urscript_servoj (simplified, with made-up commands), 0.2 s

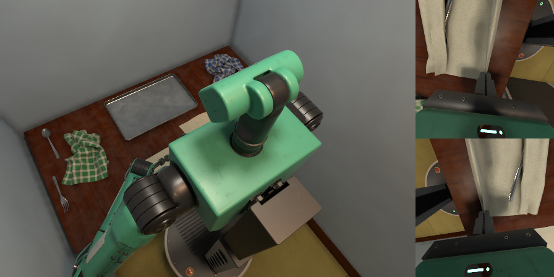R joints 1 9 -52 113 6 -105 -36, 301 -3 843, 0 0 -100, 100 -1 0, 2. L joints -2 40 -44 125 26 -93 -37, 300 200 844, 0 -1 -100, -100 1 0, 2. Torso joints 808. Base. Camera -109 282 1996, 36 -34 -87, -57 -82 9
right: servoj([0.0088, 0.1569, -0.9116, 1.9661, 0.1036, -1.8389, -0.6201])
right: rq_move(251)
left: servoj([-0.0362, 0.6932, -0.7684, 2.1787, 0.4578, -1.6174, -0.6402])
left: rq_move(251)
set_torso([0.808])
set_base([0.000, 0.000, 0.0000])

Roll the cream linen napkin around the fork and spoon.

right: servoj([0.0362, 0.1455, -0.8955, 1.9675, 0.1217, -1.8684, -0.6311])
right: rq_move(255)
left: servoj([-0.0039, 0.6852, -0.7549, 2.1823, 0.4857, -1.6507, -0.6428])
left: rq_move(255)
set_base([0.000, 0.000, -0.0002])
